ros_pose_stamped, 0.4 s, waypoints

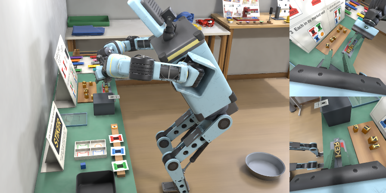R 474 -133 847, 0 70 -71, 100 0 0, 19. L 509 -1 940, 29 -67 -68, -92 -40 0, 33. Base. Camera 529 1625 1672, -14 -88 -46, -99 15 2
right_pose: {position: {x: 0.4738, y: -0.1329, z: 0.8475}, orientation: {x: -0.653, y: -0.656, z: -0.269, w: 0.267}}
right_gripper: {position: 0.0193}
left_pose: {position: {x: 0.5087, y: -0.0011, z: 0.9404}, orientation: {x: 0.767, y: -0.503, z: 0.333, w: 0.219}}
left_gripper: {position: 0.0332}
base: {forward: 0.0000, left: 0.0000, turn_left: 0.000}

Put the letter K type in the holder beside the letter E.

right_pose: {position: {x: 0.4736, y: -0.1307, z: 0.8387}, orientation: {x: -0.653, y: -0.655, z: -0.269, w: 0.268}}
right_gripper: {position: 0.0000}
base: {forward: 0.0000, left: 0.0001, turn_left: 0.000}
